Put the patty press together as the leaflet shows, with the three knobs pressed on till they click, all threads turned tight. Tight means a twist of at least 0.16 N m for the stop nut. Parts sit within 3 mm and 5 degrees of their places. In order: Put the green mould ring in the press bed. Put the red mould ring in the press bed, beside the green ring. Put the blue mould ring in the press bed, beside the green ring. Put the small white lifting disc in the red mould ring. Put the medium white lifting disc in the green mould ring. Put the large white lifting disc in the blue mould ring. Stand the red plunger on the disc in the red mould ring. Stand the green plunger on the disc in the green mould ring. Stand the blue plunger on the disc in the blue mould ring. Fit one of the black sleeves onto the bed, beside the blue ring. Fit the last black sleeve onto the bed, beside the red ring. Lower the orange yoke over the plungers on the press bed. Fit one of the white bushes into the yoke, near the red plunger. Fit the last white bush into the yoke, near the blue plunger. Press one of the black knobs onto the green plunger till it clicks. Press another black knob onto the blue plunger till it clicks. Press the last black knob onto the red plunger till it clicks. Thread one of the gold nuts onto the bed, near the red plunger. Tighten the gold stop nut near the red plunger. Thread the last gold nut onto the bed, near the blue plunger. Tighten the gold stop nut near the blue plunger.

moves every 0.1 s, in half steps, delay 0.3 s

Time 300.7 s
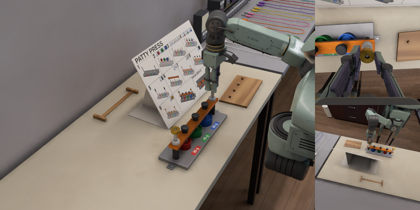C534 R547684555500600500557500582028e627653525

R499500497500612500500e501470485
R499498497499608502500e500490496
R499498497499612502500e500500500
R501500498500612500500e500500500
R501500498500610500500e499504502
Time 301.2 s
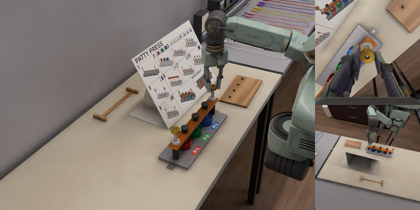C534 R547684554500600501600500506027e628645521

R501500498500610500500e500500500
R501500498500608500500e502502501
R503500499500610500500e503500499
R503500499500610500500e503498497
R503500499500610500500e503498497
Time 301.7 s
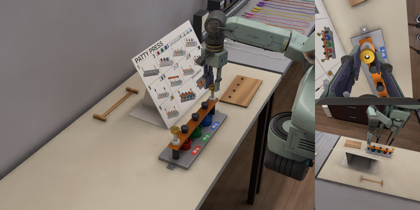C534 R546684554500600500558500418027e627645521

R503500497500608500500e501498498
R503500497500608500500e500500500
R503500497498608499500e500498500
R503500497498612499500e500500500
R504500495498610499500e500500500
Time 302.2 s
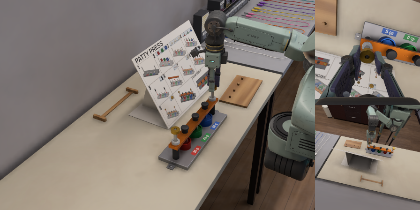C534 R546684555500600500470500404027e628644521

R504500495498608499500e500500500
R502500494498608499500e500500500
R502500494498610499500e500500500
R502500494498608499500e500500500
R502500494498608499500e500502500
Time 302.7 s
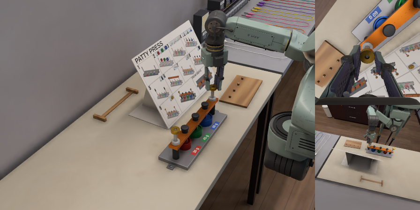C534 R546684555500600501401500483027e628644520

R502500494497610501500e500500500
R502498494497610501500e500500500
R500498494497610501500e500500500
R500498494498602499500e499502502
R500498496498566499500
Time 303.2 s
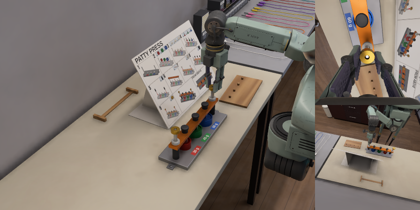C534 R547684555500600501433499574027e628644520

hold
hold
hold
R500500500500500500500
hold
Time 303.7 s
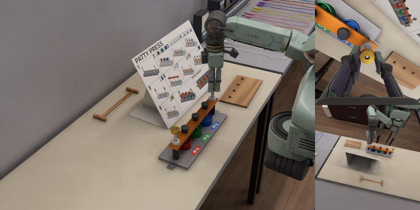C534 R547685555500600501496499600027e628644520

hold
hold
R500500500500500500510
R500500500500500500508
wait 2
R501500498500482500500
R500500496500442500500
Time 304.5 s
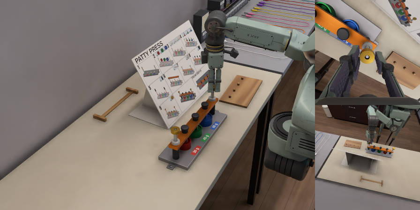C534 R547685555500600501497499600035e628644520

R500500496498406499500
R499500497498392499500
R498500499500392500500e498512506
R500500500500394500500e500500500
R502498501500392500500e501492496
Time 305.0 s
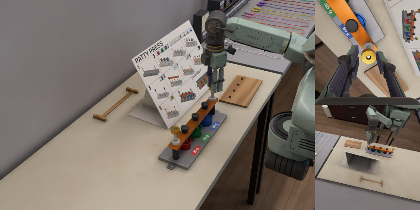C534 R547684554500600500450500587035e628647522

R499500502500390500500
R500500500500392500500e500502500
R500500500500392500500e500502500
R500500500500392500500e501492496
R500500500500392500500e499502502
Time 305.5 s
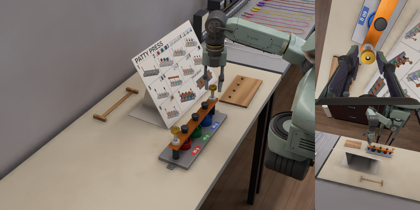C534 R546684554500600500400500505036e627649523

R500500500500390500500e499502502
R500500500500388500500e500502500
R500500500500390500500e501496498
R500500500500392500500e500498500
R500500500500392500500e501496498
